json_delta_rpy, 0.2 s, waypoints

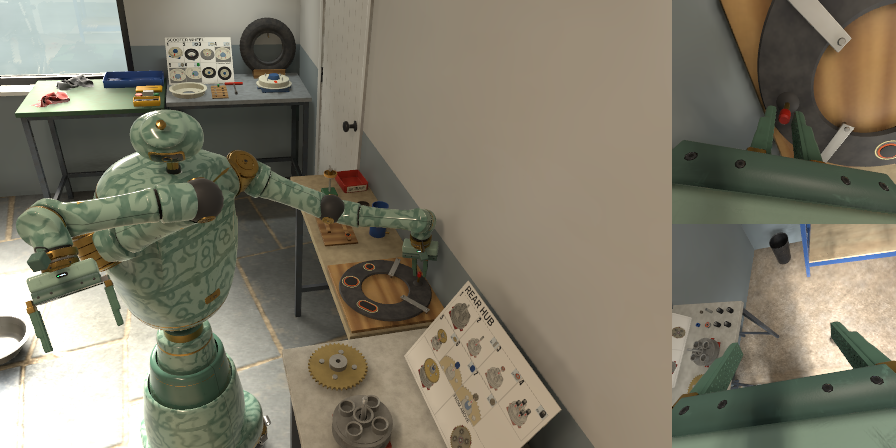R 308 -458 444, 63 -26 -73, -48 -87 -11, 110. L 576 530 69, 9 9 -99, -95 -30 -11, 21. Base. Camera 1014 -801 1131, -42 72 -54, 85 53 5

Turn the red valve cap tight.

{"right": {"position": {"x": 0.1, "y": -0.1, "z": 0.0}}, "left": {"position": {"x": -0.3, "y": 0.2, "z": 0.4}, "rotation": {"roll": -1.3, "pitch": -0.9, "yaw": 14.6}, "grip": 0.08}, "base": {"forward": 0.0, "left": -0.1, "turn_left": 0.0}}
